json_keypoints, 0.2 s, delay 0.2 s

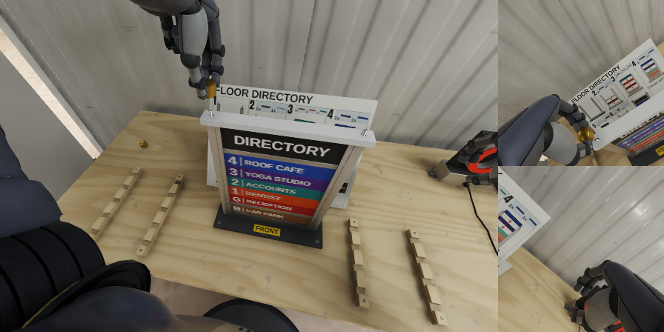R 526 -267 234, 41 -3 -91, 90 20 39, 24, tips 15 27 124, 24 66 125, 7 67 125, -10 40 67, -21 39 59. L 360 197 394, 1 1 -100, -98 -20 -1, 19, tips 15 -28 124, 24 -62 125, 6 -61 125, -10 -43 56, -22 -42 51. Base. Head 23 50. Camera 121 29 543, 59 25 -76, 39 -92 0
{"right": {"points": [477.1, -262.8, 343.6, 506.3, -271.3, 225.4, 545.9, -262.4, 242.8], "thumb": [15.0, 27.1, 124.1], "index": [24.1, 65.9, 124.9], "middle": [6.6, 66.6, 125.0], "ring": [-9.9, 39.7, 66.6], "little": [-21.4, 39.2, 59.3]}, "left": {"points": [358.6, 196.3, 513.7, 340.7, 193.0, 393.5, 378.6, 200.8, 393.9], "thumb": [15.2, -27.9, 124.2], "index": [23.6, -61.6, 125.2], "middle": [6.2, -61.4, 125.1], "ring": [-10.1, -42.7, 55.7], "little": [-21.8, -42.0, 50.8]}, "base": [0.0, 0.0, 0.000], "head": [0.402, 0.868]}

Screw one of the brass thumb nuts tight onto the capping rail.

{"right": {"points": [477.1, -262.2, 343.6, 506.3, -270.7, 225.5, 545.8, -261.8, 242.8], "thumb": [14.9, 27.2, 124.1], "ring": [-10.3, 39.4, 66.3], "little": [-21.3, 39.2, 59.4]}, "left": {"points": [357.2, 195.0, 506.7, 345.4, 192.6, 386.7, 368.9, 197.3, 386.7], "thumb": [16.0, -43.2, 119.9], "index": [22.6, -56.2, 123.8], "middle": [5.6, -51.4, 121.1], "ring": [-10.0, -42.7, 55.5], "little": [-21.4, -41.7, 51.1]}}
